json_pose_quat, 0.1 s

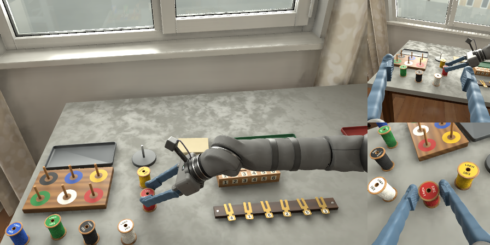R 690 71 58, 56 56 -61, 71 -71 0, 38. L 459 346 242, 88 -48 -7, -48 -88 -4, 124. Camera 178 302 692, 66 -46 -59, -59 -80 -4
{"right": {"position": [0.690, 0.071, 0.058], "rotation": [0.168, -0.829, -0.345, -0.407], "gripper": 0.038}, "left": {"position": [0.459, 0.346, 0.242], "rotation": [0.154, 0.705, -0.196, 0.664], "gripper": 0.124}}

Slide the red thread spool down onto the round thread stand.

{"right": {"position": [0.690, 0.072, 0.068], "rotation": [0.162, -0.833, -0.334, -0.409], "gripper": 0.033}}
